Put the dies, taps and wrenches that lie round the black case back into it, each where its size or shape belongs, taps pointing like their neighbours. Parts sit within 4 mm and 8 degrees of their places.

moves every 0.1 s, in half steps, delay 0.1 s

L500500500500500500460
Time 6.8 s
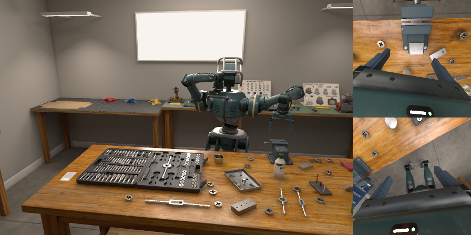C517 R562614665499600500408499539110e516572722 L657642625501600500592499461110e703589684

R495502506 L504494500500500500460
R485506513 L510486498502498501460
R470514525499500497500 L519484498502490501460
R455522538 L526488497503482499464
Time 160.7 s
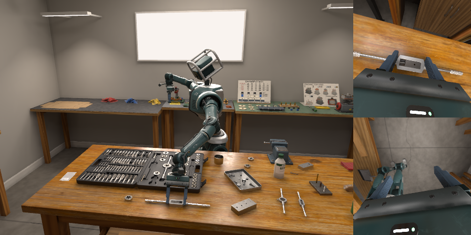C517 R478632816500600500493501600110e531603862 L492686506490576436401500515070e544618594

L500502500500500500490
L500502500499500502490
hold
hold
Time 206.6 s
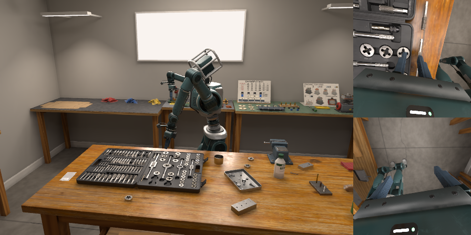C517 R481632839500600500493500600110e535603884 L476676650478597506527500596029e520554647

L491506527501484503500e492506498
L492510525501486503500e491510496
L494512517501490503500e490510497
L496512507e489508499
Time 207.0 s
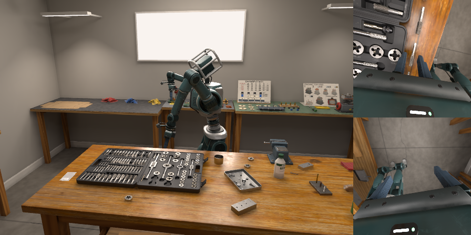C517 R481633839500600500493500600110e535603884 L474678656476597504516500599029e518555647

L499508502500498500500e495508496
L500504500e504506488
Le505504489
hold
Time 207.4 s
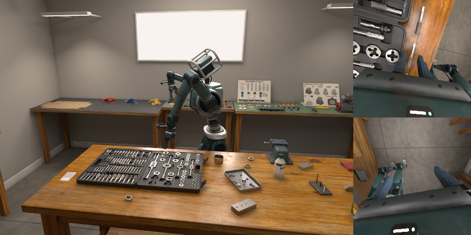C517 R481632839500600500493500600110e535603884 L474679657476597504515500599029e517557646

hold
L507502499500500500495e508502493
L516504499e515506483
L522506500503500499500e520508477
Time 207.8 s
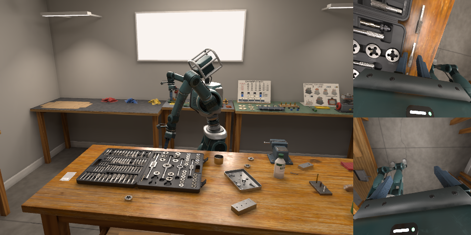C517 R481633839500600500493501600110e535603884 L476680657475597504515500599024e519558644

L521506499e521512475
L512512499e518518473
L504516500e511526472
L500518500e510528471
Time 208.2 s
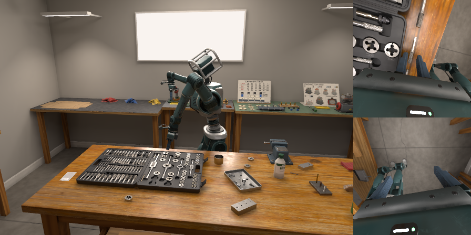C517 R481633839500600499493501600110e535603884 L479682657476597505515499599024e522560639

L500518500e507528472
L501518498e503526479
L500518500e501524485
L500518500e500522487
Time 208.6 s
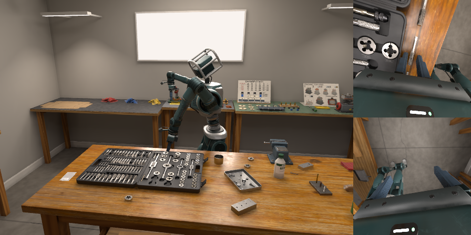C517 R481632838500600500493500600110e535603884 L479685657476597505515499599024e524566634

L500516500e499520488
L500510500e500512491
Le499504497
hold
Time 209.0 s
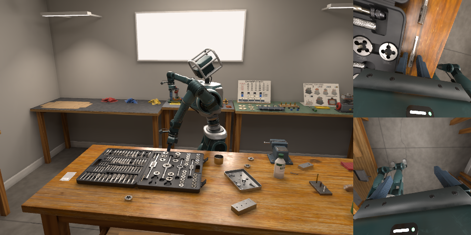C517 R481632839500600500493500600110e535603884 L479688657476597505515499599024e524570631

hold
L500500500500502500477
hold
hold
hold
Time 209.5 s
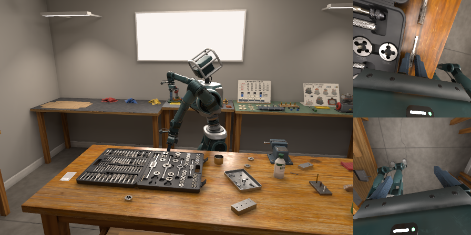C517 R481632839500600500493500600110e535603884 L479688657476597505516499599011e523570632

hold
hold
hold
L500494500498500499500
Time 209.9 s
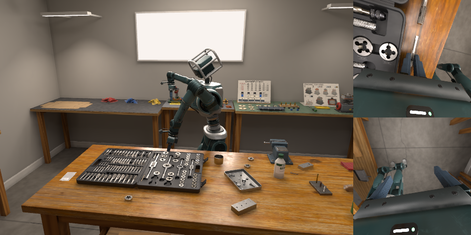C517 R481632839500600500493500600110e535603884 L479688657476597505516499599009e523570632

L500482500e508484506
L500462500e525476503
L500446500e545472500
L502432501e558468500
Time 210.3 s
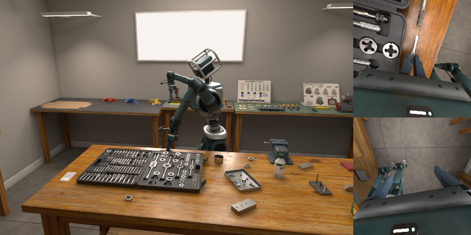C517 R481632839500600500493500600110e535603884 L478682657476597504516500599009e526567633

L501424503
L499430502
L501444503
L502460501
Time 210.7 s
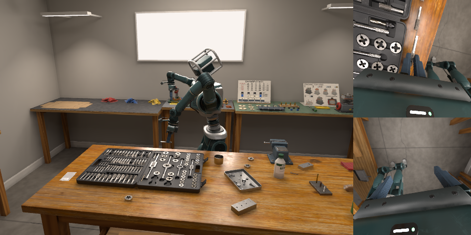C517 R481632839500600500493500600110e535603884 L479666657476597504516500599009e541559634

L500474500
hold
L498498499
hold
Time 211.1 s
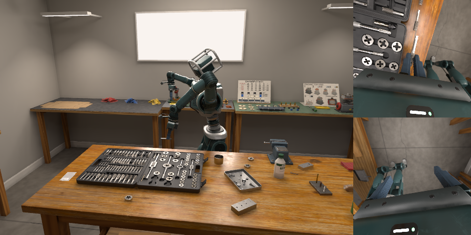C517 R481632839500600500493500600110e535603884 L479662657476597504516500599009e543558634

hold
hold
B506501500
B516501500
B528502500
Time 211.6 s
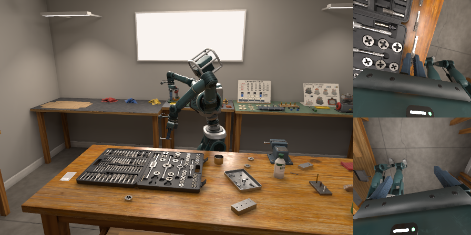C517 R480632838500600499493501600110e534603884 L477662657476597504516500599009e543558634

B539503499
B548503499
B555503500
B561504500
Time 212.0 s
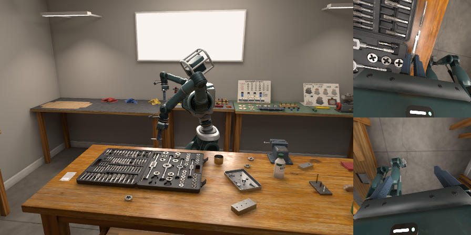C517 R462632836500600500494500600110e519603882 L459662654476597504516500599009e527558632

B564505499
B565505499
B564504499
B561504500
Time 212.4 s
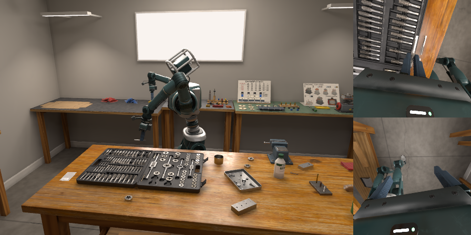C517 R434632832500600500494500600110e491603878 L431662651476597504516500599009e499558628

B556504500
B549503500
B540503499
B530502499
